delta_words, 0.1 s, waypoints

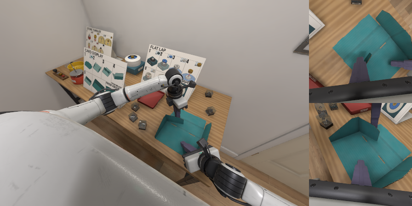R 149 540 189, -20 76 62, 95 0 30, 0. L 134 500 336, 22 97 -7, 36 -14 -92, 0. Base. Head 29 49. Camera 1358, 0 75 66, 100 0 0

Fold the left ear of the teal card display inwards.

R left 1 down 8 near 1 tipnear 1 open 1 L left 30 near 50 tipaway 6 cw 11 tipleft 7 B500500500
